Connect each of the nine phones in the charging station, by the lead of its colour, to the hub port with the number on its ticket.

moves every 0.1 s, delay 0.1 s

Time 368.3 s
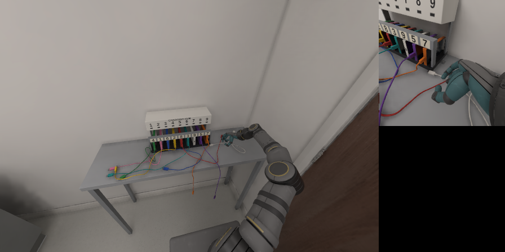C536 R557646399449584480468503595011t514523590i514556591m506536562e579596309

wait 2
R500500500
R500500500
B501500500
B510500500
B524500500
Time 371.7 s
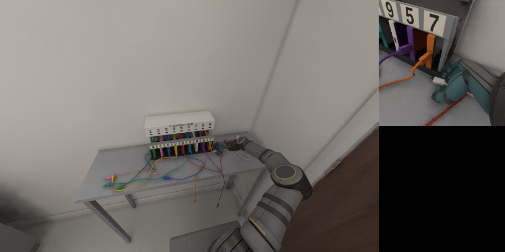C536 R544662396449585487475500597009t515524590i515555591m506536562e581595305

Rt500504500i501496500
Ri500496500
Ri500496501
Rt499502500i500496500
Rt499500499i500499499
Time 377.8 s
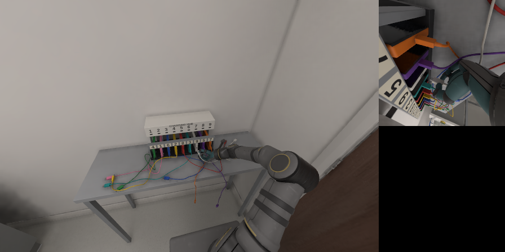C536 R514647381407494537490599491003t515528590i515549592m506537553e570576302

R498499509502500496500
R497499511502499495500
R497499511502499495500
R498499510502499496500
Rt500510496i502490495
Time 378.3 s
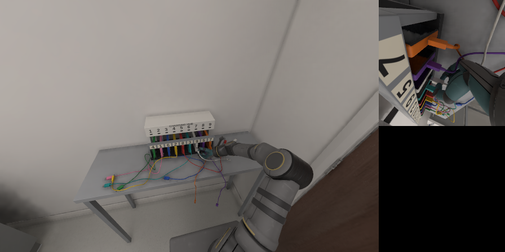C536 R513647385407499536497600494003t515528590i515549592m506537553e568576304

R500500503t500508496i501492496
hold
hold
hold
Rt501509496i502491495
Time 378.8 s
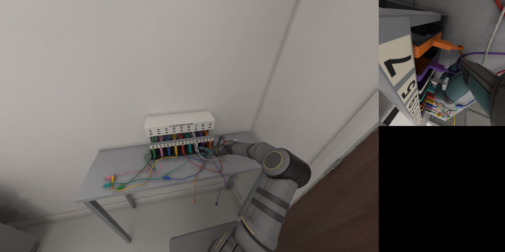C536 R513647386407499536497600494003t515528590i515549592m506537553e568576304

Rt501510495i502490494
R500499500500500499500t501511494i502489493
Rt501513493i503487492
Rt501515492i503486491
Rt502516491i504484490
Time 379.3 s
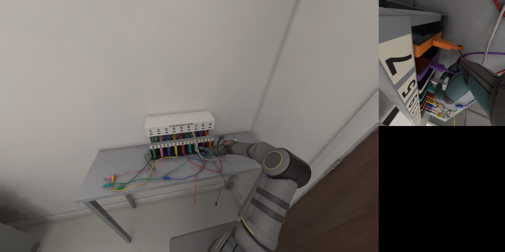C536 R513647386407500536498600494003t515528590i515549592m506537553e567576304

Rt502517490i504484489
hold
hold
hold
R499500500500501498500
R499501500501502497500
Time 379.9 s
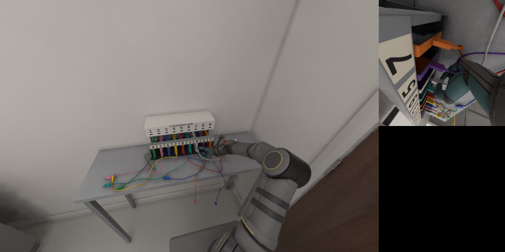C536 R513647386407500536498600494003t515528591i515549592m506537553e567576304

R499500502
R499500503
R499500505500500499500
R498500505
R499500505
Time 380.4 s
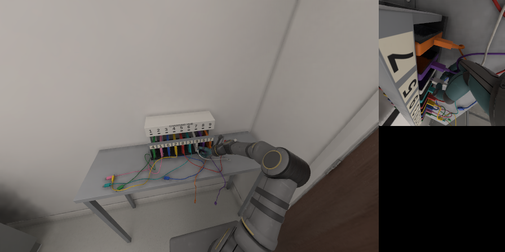C536 R512647387407503538501600495003t515528590i515549592m506537553e566575305

hold
hold
hold
hold
R500499500
R500499497
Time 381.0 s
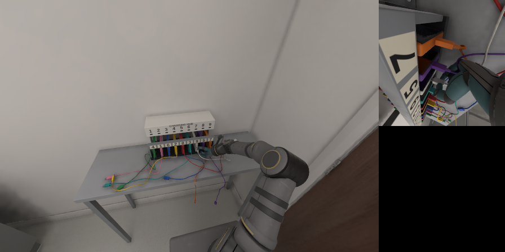C536 R512648387407503538501600495002t514528590i515549592m506537553e566575305

R500499497
R500499498
R500499500
R500499501
R500499503
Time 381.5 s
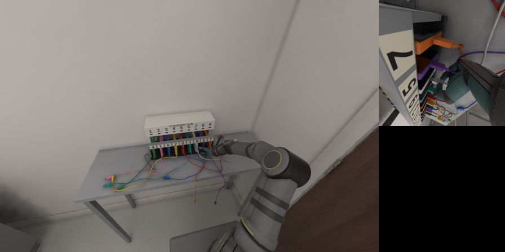C536 R512647386407503538501600495002t515528590i515549592m506537553e566574304

R499500503
R499500504
R499500504
hold
hold
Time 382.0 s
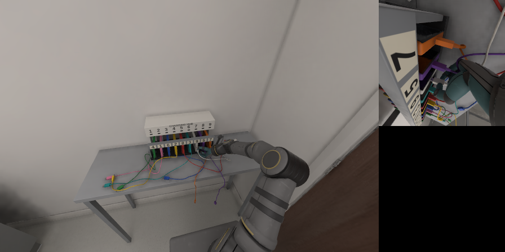C536 R512647387407503538501600495002t514528590i515549592m506537553e566575305

hold
hold
hold
R500499500
R501500497
hold
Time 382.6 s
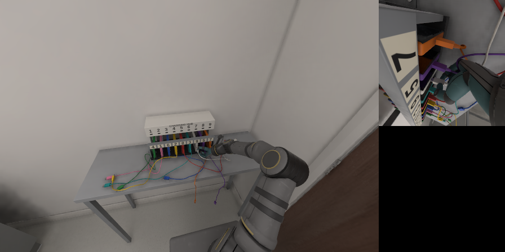C536 R512647387407503538501600495002t514528590i515549592m506537553e566575304

hold
R500500499
hold
hold
hold
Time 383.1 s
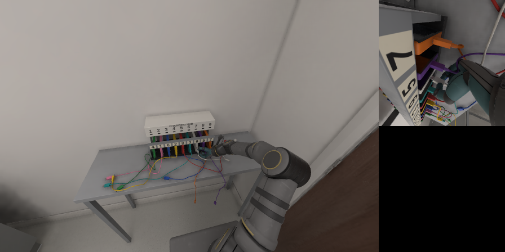C536 R512647386407503538501600495001t514529590i515548591m506537553e566574304

hold
R499500500499499502500
R499500500499497503500
R498500501499496505500
R498500501499496505500
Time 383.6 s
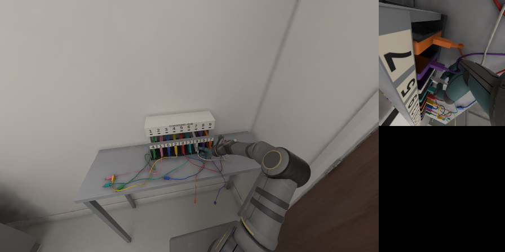C536 R512647386407501536499600494001t514529590i515548591m506537553e567576305

R498500501499496506500
R498499500499496505500
hold
hold
hold
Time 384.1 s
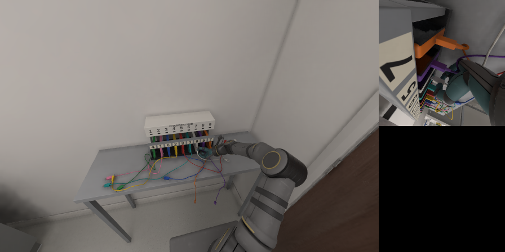C536 R511647386405495531492599493001t514529590i515548591m506537553e568579306

hold
hold
R500500501500497500500
R500500501499495500500
R500500502
R500500503
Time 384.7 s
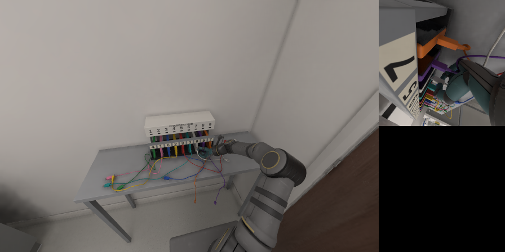C536 R511647386404495528493599492001t514529590i515548591m506537553e568580308

R500500504
R499500505
hold
hold
hold
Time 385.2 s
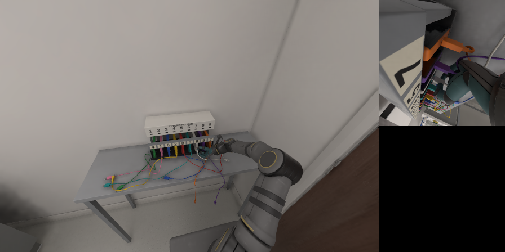C536 R511647387404495527493599492001t514529590i515548591m506537553e567580309

hold
hold
R500500502
R500499501
hold
hold
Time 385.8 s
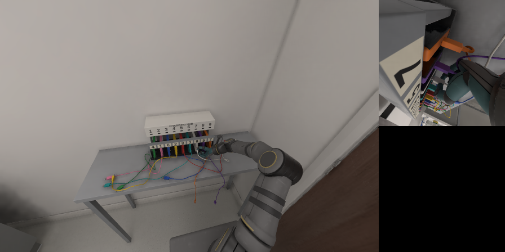C536 R511647387404495527493599492001t514529590i515548591m506537553e567580308

hold
hold
R500499502
R500499503
hold
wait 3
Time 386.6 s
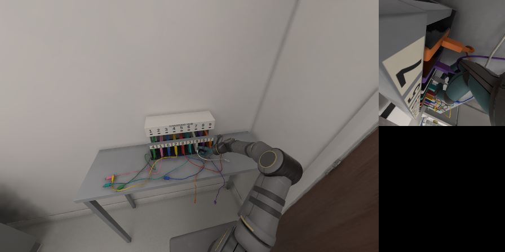C536 R511647387404495527493599492001t514529590i515548591m506537553e567580309

hold
R500500501
R500500499
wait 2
R499499501
hold
